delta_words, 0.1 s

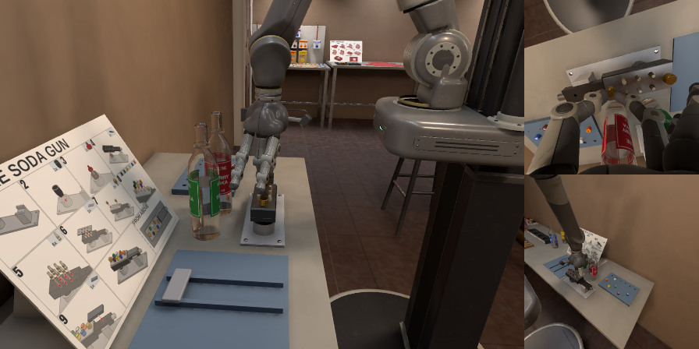R 16 326 798, 0 100 -1, -35 -1 -94, 7, tips 0 -17 176, 30 125 157, 0 14 178, -30 123 159. Base. Camera 451, 1 39 92, 100 -2 0

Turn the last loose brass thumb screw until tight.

R up 6 away 1 cw 2 open 1t500500499i500499501m500501501r500503498 B500500500
